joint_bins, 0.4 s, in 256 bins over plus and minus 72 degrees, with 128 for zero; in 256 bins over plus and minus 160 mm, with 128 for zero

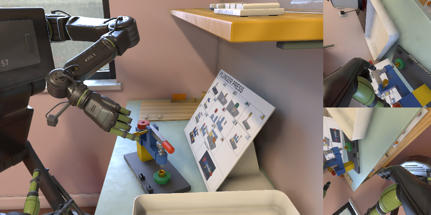R joints 21 32 -12 69 -80 97 -124, 417 -189 101, -41 90 17, 33 32 -89, 96, tips 15 -12 123, 21 106 124, 4 106 125, -13 107 122, -28 104 102. L joints 89 5 -111 103 36 -100 49, 487 33 180, 35 73 -58, -84 52 14, 63, tips 15 6 124, 15 -100 125, 6 -44 74, -10 -41 65, -21 -40 59. Torso joints 460. Base. Camera 888 -500 504, -45 82 -37, 88 47 -3

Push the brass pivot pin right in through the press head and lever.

128 128 128 128 128 128 128 255 128 128 128 128 128 128 128 128 128 128 128 128 128 128 128 125 134 136 130 128 123 149 168 128 128 128 128 128 128 128 128 129 128 129 128 128 129 129 128 128 128 128
